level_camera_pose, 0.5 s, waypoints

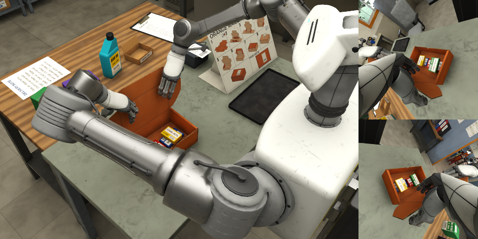R -37 881 1009, -19 96 20, -31 14 -94, 79, tips 11 3 134, 25 99 136, 7 99 135, -11 100 132. L -228 882 829, -19 96 21, -96 -14 -24, 79, tips 11 -3 134, 25 -98 135, 6 -99 135, -11 -99 131. Base. Camera 1087, 0 73 69, 100 1 0
R491720502481596520469514406079t500500500i500500500m500500500r500500500 L443720457481596521404486476079t500500500i500500500m500500500r500500500 B500500500

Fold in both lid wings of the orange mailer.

R494720501481596520459511409069t501505500i500497500m500493500r500494500 L444720455481596521407489466067t501495500i500507500m500507500r500507500
